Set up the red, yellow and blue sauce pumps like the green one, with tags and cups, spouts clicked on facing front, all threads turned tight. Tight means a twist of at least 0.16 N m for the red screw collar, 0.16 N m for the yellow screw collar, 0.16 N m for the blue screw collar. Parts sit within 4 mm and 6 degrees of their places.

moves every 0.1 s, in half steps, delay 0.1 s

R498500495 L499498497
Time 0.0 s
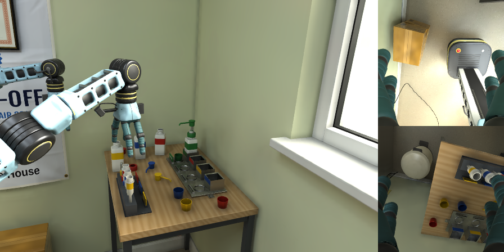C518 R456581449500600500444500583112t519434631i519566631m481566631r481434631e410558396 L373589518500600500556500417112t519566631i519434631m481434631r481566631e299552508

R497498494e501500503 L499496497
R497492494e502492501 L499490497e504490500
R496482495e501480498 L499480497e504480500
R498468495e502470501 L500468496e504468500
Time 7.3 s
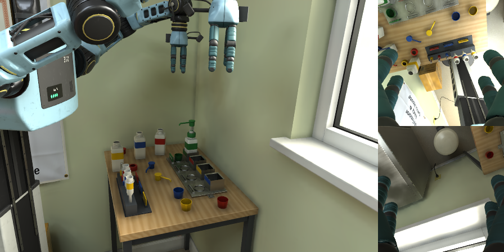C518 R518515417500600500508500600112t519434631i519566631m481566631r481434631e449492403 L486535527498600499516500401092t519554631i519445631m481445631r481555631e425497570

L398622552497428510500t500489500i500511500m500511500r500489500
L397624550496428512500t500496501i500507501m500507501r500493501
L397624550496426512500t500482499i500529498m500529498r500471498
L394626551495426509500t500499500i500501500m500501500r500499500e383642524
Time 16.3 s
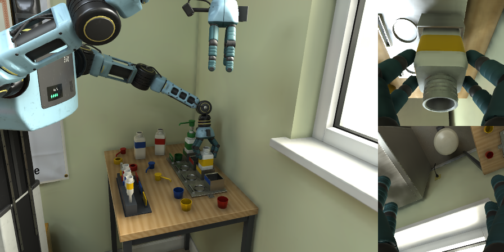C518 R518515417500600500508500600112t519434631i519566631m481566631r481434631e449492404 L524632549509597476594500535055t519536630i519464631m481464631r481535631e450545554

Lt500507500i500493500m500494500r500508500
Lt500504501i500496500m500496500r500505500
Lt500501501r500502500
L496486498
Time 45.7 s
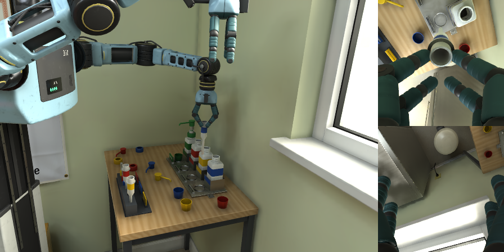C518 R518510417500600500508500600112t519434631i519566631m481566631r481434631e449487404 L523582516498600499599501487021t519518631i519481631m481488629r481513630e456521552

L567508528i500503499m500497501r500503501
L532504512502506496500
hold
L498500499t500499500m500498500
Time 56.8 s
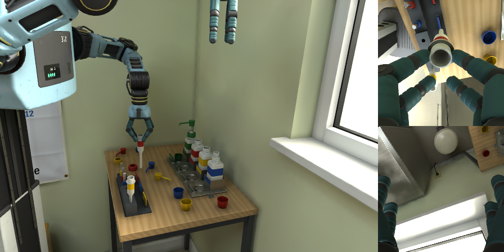C518 R518501417500600500508500600112t519434631i519566631m481566631r481434631e449478404 L459593512500600500600500508021t519518631i519481631m481485630r481515630e425517577

L606436603t500499500
L608446604t500498500i500505499m500501500r500499500
L609454607t500494498i500510497m500506498r500493498
L611466608t500491497i500513495m500510496r500489496
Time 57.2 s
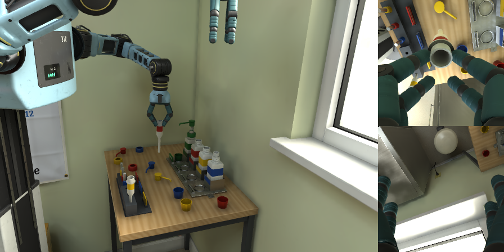C518 R518501417500600500508500600112t519434631i519566631m481566631r481434631e449478404 L477584529499600499600501508020t519519631i519482631m481486630r481515630e421514579

L611476611t500493498i500510497m500507498r500493498e531490489
Re502504501 L613488611t500495499i500507498m500501500r500499500
L615496612t500497500i500505499m500496502r500504502
L615506612i500504499m500495502r500506502
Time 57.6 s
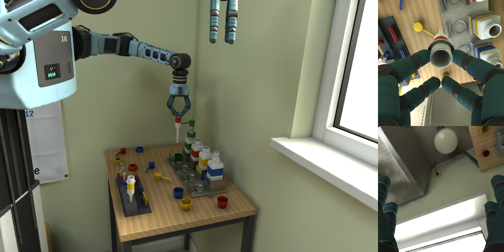C518 R518501417500600500508500600112t519434631i519566631m481566631r481434631e449477403 L496581547499600499600501508020t519518631i519482631m481491629r481510629e426513576

L612510609t500498499i500503499m500495501
L598512597t500498499m500496501r500504501
L579510578i500503499r500503501
L549506548t500499500i500502500m500498501
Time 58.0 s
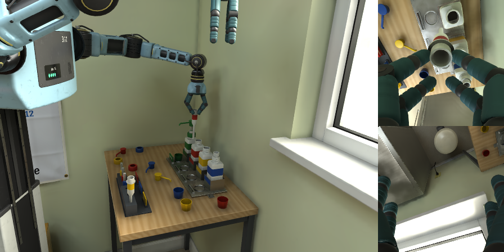C518 R518501417500600500508500600112t519434631i519566631m481566631r481434631e449478404 L513583564499600498600501508021t519518631i519481631m481486630r481514630e438515570

L522504523
hold
Lm500499500r500501500
L496498498m500499500
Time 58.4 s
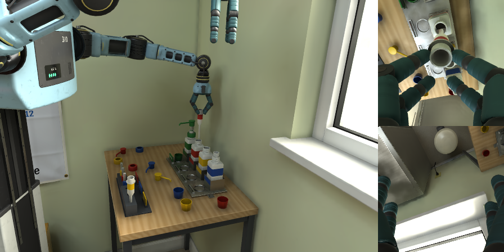C518 R518500417500600500508500600112t519434631i519566631m481566631r481434631e449478404 L516583567500600499600500508022t519519631i519481631m481485631r481516630e440515568

L496498498501500498500r500501500
hold
L497498496501500498500r500501500
hold
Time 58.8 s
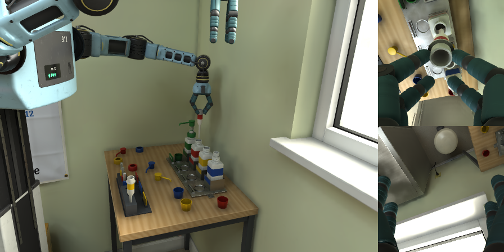C518 R518501417500600500508500600112t519434631i519566631m481566631r481434631e449478404 L517584567500600500600500508022t519519631i519481631m481484631r481516630e440515568

Li500502499
hold
hold
L496512498
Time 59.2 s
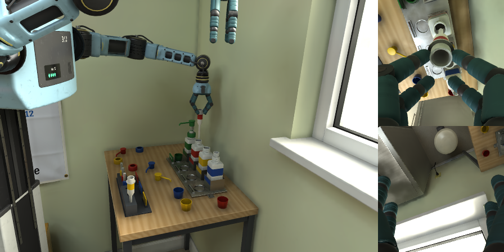C518 R518501417500600500508500600112t519434631i519566631m481566631r481434631e449478404 L516583567501600500600499508022t519519631i519481631m481484631r481517630e440515568

L494528499
L494540499
L494546499
L495560497
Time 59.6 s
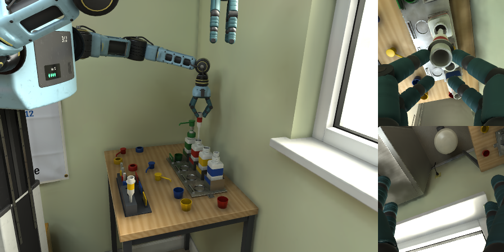C518 R518501417500600500508500600112t519434631i519566631m481566631r481434631e449478404 L516589567500600500600500508022t519519631i519481631m481484631r481517630e440517568

L496574495502500501500
L497586496
L497590496
L496592498
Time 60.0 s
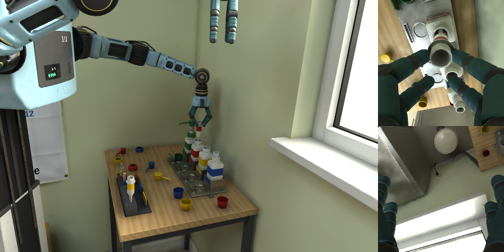C518 R518501417500600500508500600112t519434631i519566631m481566631r481434631e449478404 L516602567500600500600500508022t519519631i519481631m481484631r481517630e443522564

L496590498
L496576500
L496560500
L496534500
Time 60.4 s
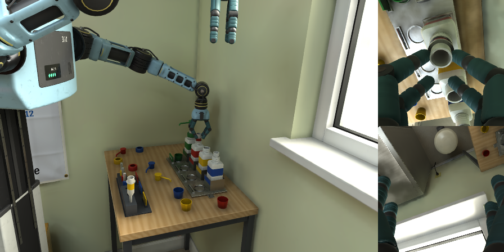C518 R518501417500600500508500600112t519434631i519566631m481566631r481434631e449478404 L516616567500600500600500508022t519519631i519481631m481484631r481517630e446529559

L496516498
hold
hold
hold
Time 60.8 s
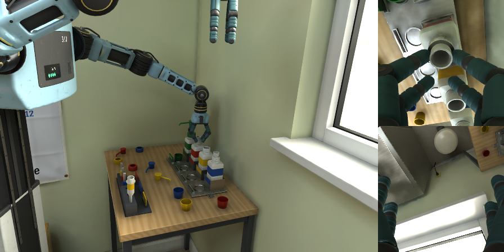C518 R518501417500600500508500600112t519434631i519566631m481566631r481434631e449478404 L516618568500600501600500508022t519519631i519481631m481484631r481517630e447530558

hold
Lt500499500i500501500
Lt500501500i500501500
Lt500502500i500498500m500498500r500502500
Lt500505500i500496500m500495500r500505500
Lt500506500i500493500m500492500r500507500
Li500495500
Lt500502500
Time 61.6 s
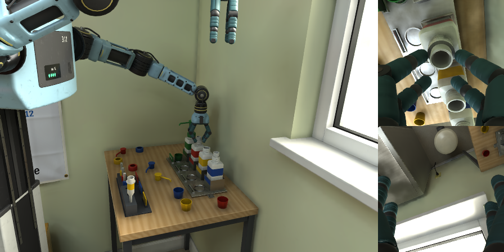C518 R518501417500600500508500600112t519434631i519566631m481566631r481434631e449478404 L516618567500600501600500508033t519525631i519476631m481478631r481523631e447530558

hold
L496486498m500498501r500501501
L496466498
L487446482t500501500i500499500r500502501e485464528
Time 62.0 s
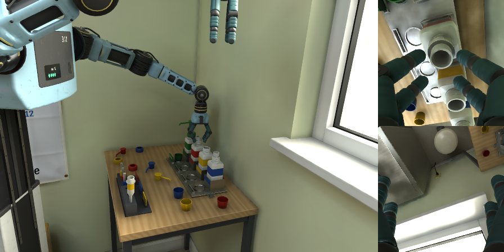C518 R518501417500600500508500600112t519434631i519566631m481566631r481434631e449478404 L516617567500600501600500508034t519525631i519475631m481475631r481525631e446529559

L467434455m500499500
L441442419r500501500
L419458387
L407474367
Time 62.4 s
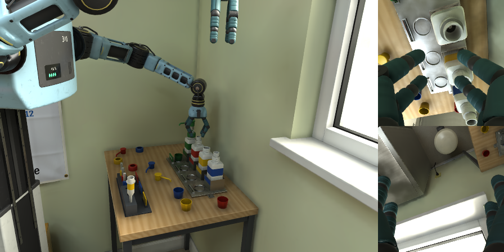C518 R518501417500600500508500600112t519434631i519566631m481566631r481434631e449477403 L509608558501600501600499508036t519526631i519474631m481474631r481526632e439522568

L401486358
L400490355
L400492355
L400492355
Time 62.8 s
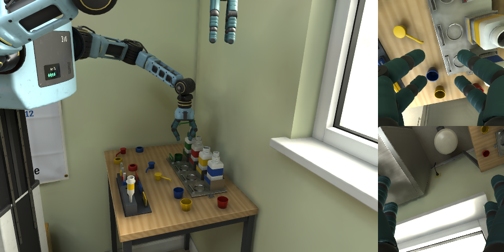C518 R518501417500600500508500600112t519434631i519566631m481566631r481434631e449477403 L494606535501600502600499508036t519526631i519474631m481474631r481526631e434520572

L400492355e517502489
Re503506504 L397490356
L398490354
L398492354
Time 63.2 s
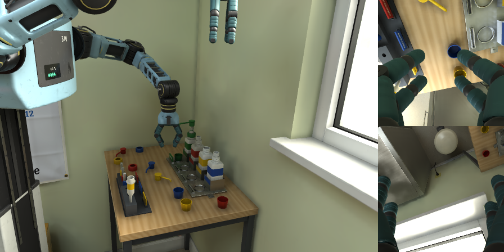C518 R518501417500600500508500600112t519434631i519566631m481566631r481434631e449477403 L478605512501600501600499508036t519526631i519474631m481474631r481526631e437521569

L400492355
L400492355497500501500
L400490355e571534416
Re502502501 L406492365e569534407
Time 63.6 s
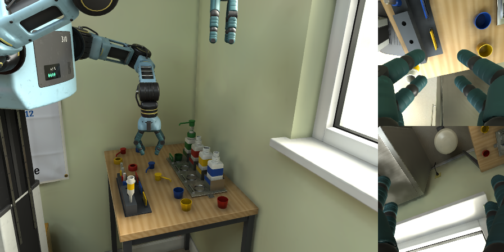C518 R518501417500600500508500600112t519434631i519566631m481566631r481434631e449478404 L462603488501600501600499508036t519526631i519474631m481474631r481526631e447527559

L417492382e560530407
L438494416
L463496451
hold
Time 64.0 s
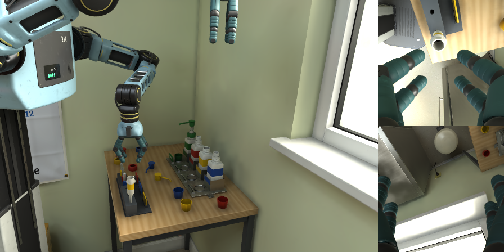C518 R518501416500600500508500600112t519434631i519566631m481566631r481434631e449478404 L451602472500600501600499508036t519526631i519474631m481474631r481526631e455531546

hold
hold
hold
R494502499 L498500499
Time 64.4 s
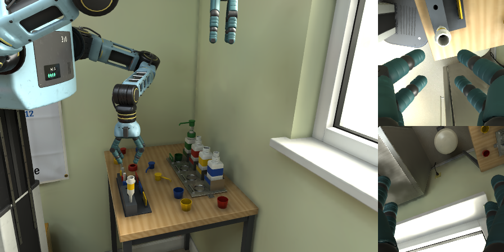C518 R518501417500600500508500600112t519434631i519566631m481566631r481434631e449478404 L451602472500600500600500508036t519526631i519474631m481474631r481526631e456531546

R495512497e501512498 L497510496e500510500
R495528497e501528498 L496526498e500526500
R492544498e499538493 L498542499e500542500
R492552498e500554500 L498550499e500552500
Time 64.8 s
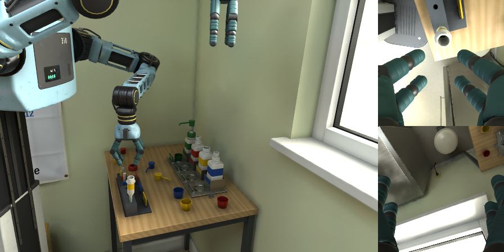C518 R518504417500600500508500600112t519434631i519566631m481566631r481434631e449481403 L451606471500600500600500508036t519526631i519474631m481474631r481526631e456534546

R492548498e501554503 L498546499e500548500
R494532499e502540505 L498532499e500534500
Re503522504
hold
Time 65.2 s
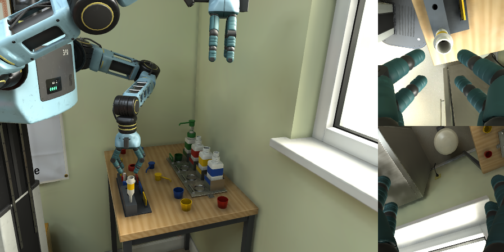C518 R518510417500600500508500600112t519434631i519566631m481566631r481434631e449487404 L451612471500600500600500508036t519526631i519474631m481474631r481526631e456541546

hold
hold
hold
L502522496
L505544494
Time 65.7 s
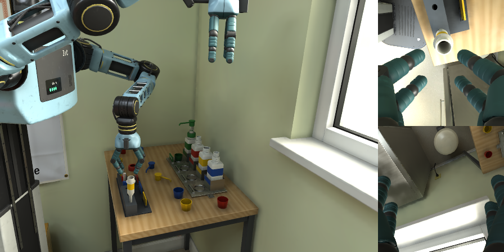C518 R518510417500600500508500600112t519434631i519566631m481566631r481434631e449487404 L451612471500600500600500508036t519526631i519474631m481474631r481526631e456541545

L505560494
L502558496t500494500i500505500m500505500r500494500
L499542497
L498524499t500494500i500505500m500505500r500494500
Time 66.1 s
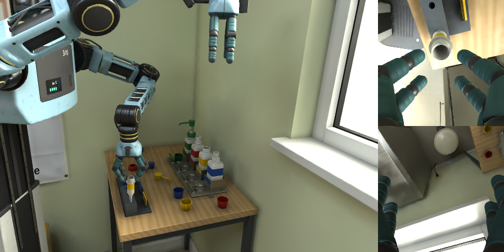C518 R518510417500600500508500600112t519434631i519566631m481566631r481434631e449487404 L452621471500600500600500508032t519524631i519476631m481476631r481524631e455545543

Lt500496500i500505500m500505500r500496500
Lt500491497i500513496m500513496r500486495
Lt500499500i500503500m500502500r500499500
Lr500501500
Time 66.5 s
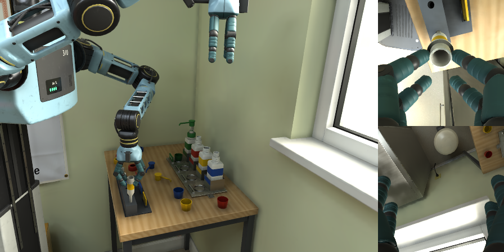C518 R518510417500600500508500600112t519434631i519566631m481566631r481434631e449487404 L452623471500600500600500508020t519518631i519481631m481485630r481514630e455546543

hold
hold
hold
L498496499t500499499i500502500
L498476499
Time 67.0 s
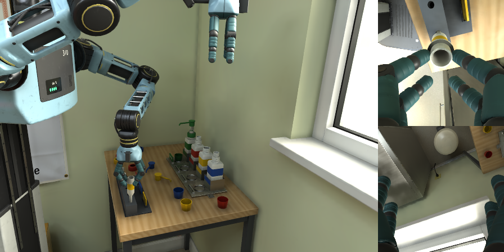C518 R518510417500600500508500600112t519434631i519566631m481566631r481434631e449487404 L452623471500600500600500508022t519519632i519481631m481482631r481518631e455546543

L498452499
L498432499
L501420503t500498500i500502499
L514412516500502500500
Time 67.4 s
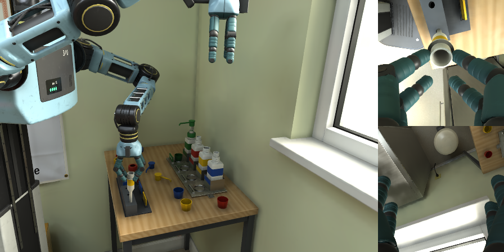C518 R518510417500600500508500600112t519434631i519566631m481566631r481434631e449487404 L452616471500600500600500508022t519519631i519481632m481482631r481518631e455542545

L535406536500504500500i500503499e492442545
L560408563500508500500e477432565
L580414585500510500500
L591422598500510500500
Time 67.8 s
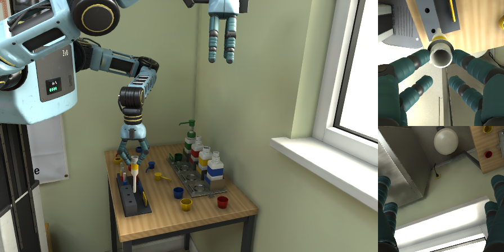C518 R518510416500600500508500600112t519434631i519566631m481566631r481434631e449487404 L459601477501600500600499506022t519519631i519481631m481482631r481518631e452532554

L598426601499510497500t500498499
L599430604499512497500
L601436605499512497500
L603446606501512498500i500504499
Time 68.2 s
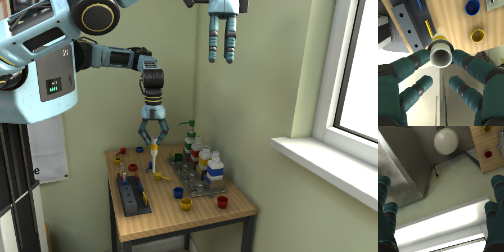C518 R518510417500600500508500600112t519434631i519566631m481566631r481434631e449487404 L475589494501600498600499499021t519518631i519481631m481482631r481518631e443525566

L606456608501512498500
L609466611501512498500t500498500
L610476612500510496500
L610488614500510496500
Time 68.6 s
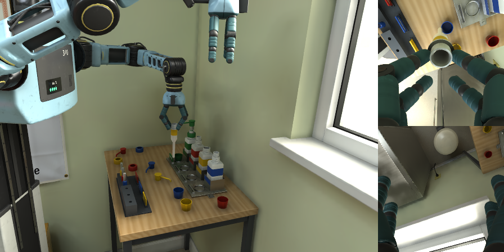C518 R518510417500600500508500600112t519434631i519566631m481566631r481434631e449487404 L493582512501600497600499492021t519519631i519481631m481482631r481518631e439523569

L610498614500510496500
L610506614502512496500
L607512610502512496500e536500469
Re502504501 L594512597502510496500
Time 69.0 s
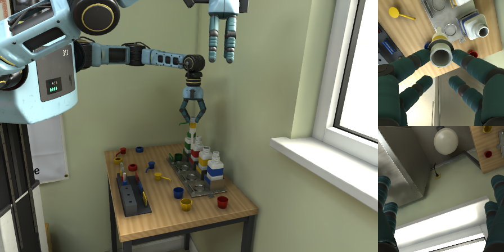C518 R518510417500600500508500600112t519434631i519566631m481566631r481434631e449487403 L511581531502600496599497486021t519519631i519481631m481482631r481518631e442523567

L576512578502508496500i500504499
L546506549
L522504523t500497499
hold
